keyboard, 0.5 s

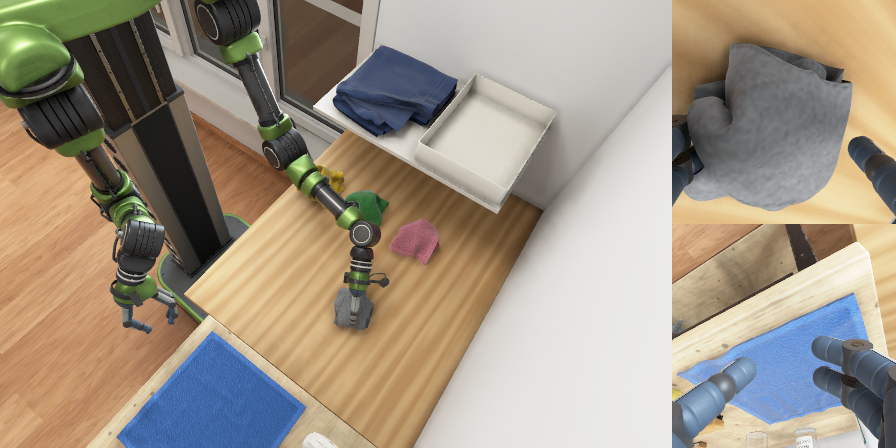R -372 1010 326, 24 91 -34, 86 -4 51, 37, tips 0 -27 146, 12 27 146, -12 27 146. L 115 1201 445, -4 95 -32, -13 -32 -94, 89, tips 0 53 146, 12 -53 147, -12 -53 147. Base. Camera 1241, 4 85 52, 100 -5 0

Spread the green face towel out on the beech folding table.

L> d1 r1 w10 i2 x1
